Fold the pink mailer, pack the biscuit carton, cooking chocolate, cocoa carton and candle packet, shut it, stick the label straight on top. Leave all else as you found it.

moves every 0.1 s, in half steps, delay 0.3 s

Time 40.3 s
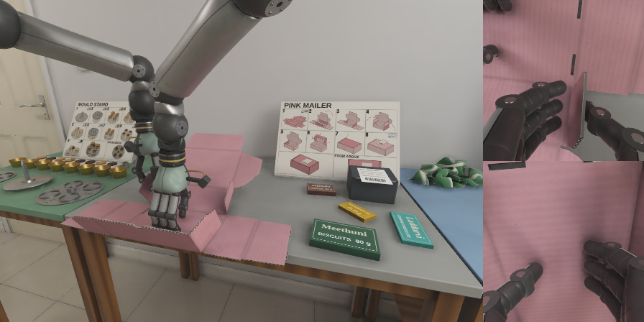C518 R455579382494600499472498404045t500468645i523530646m500531647r477531647e506464344 L434566411504599484404509527015t500526645i523495647m500493647r477494647e372466389

Lt500473487i500512493m500511494r500512493
Lt500478489i500513494m500511496r500511495
Ri500503503 Li500514493r500511495
Lm500511495
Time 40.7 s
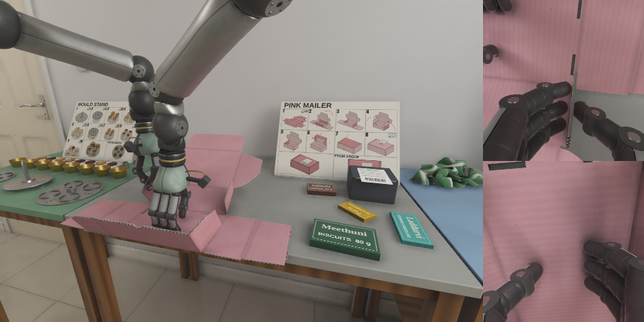C518 R455579382494600499472498404045t500468645i523530646m500531647r477531647e506464344 L434566411504599483404509527000t500515642i523499644m500499643r477499644e372466389

Lt500478489i500514493r500512495
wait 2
L499500493511502497500
L496502484530502493500
L494502475540500489500
L493506467541498487500
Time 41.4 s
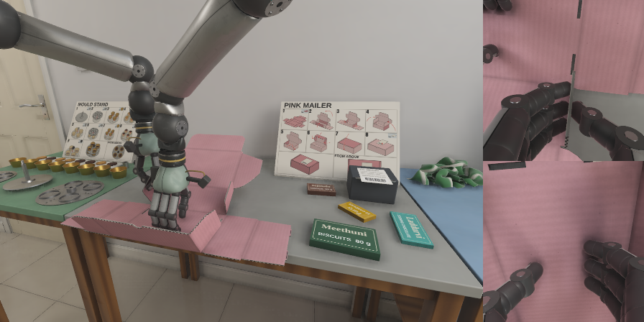C518 R455579382494600499472498404045t500468645i523530646m500531647r477531647e506464344 L434566411505599485404509527000t500515642i523500645m500500644r477500645e370465389

L496508467531492489500
Ri500503504 L500512469517486492500
Rt500498501 L504516473506478494500
L506518475497470494500
